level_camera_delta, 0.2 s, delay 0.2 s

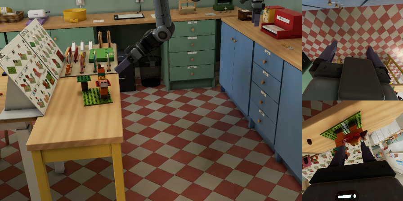R -169 500 1510, -77 60 -23, 10 -24 -97, 49. L 618 443 2146, 0 100 0, -13 0 -99, 94. Base. Camera 1389, -2 40 92, 100 4 0

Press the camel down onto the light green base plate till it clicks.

R491477510483518475496
